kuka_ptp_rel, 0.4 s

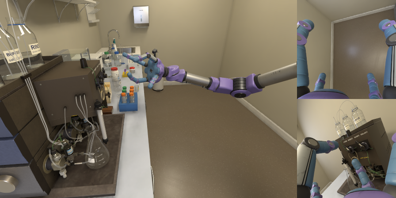R joints 26 42 76 -54 43 -116, 794 -467 330, 83 47 30, 40 -13 -91, 56, tips 0 -41 179, 145 0 159, 0 35 179, -144 0 159. L joints 42 102 98 -133 117 -93, 465 678 548, 59 29 -75, 55 -83 10, 195, tips 0 110 179, 110 0 179, 0 -110 179, -110 0 179. Camera 781 258 552, -7 -88 -48, -100 9 -3

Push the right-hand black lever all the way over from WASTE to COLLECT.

R: PTP_REL {A1 -2.29, A2 -10.30, A3 7.11, A4 15.04, A5 -29.61, A6 8.32}
R: GRIP(34.8)
R: SET_thumb({thumb_x 0.0, thumb_y 7.9, thumb_z -4.6})
R: SET_index({index_x -2.6, index_y 0.0, index_z 0.8})
R: SET_middle({middle_x 0.0, middle_y -14.4, middle_z -6.6})
R: SET_ring({ring_x 2.7, ring_y 0.0, ring_z 0.8})
L: PTP_REL {A1 -0.13, A2 0.11, A3 -0.03, A4 0.21, A5 -0.20, A6 0.12}
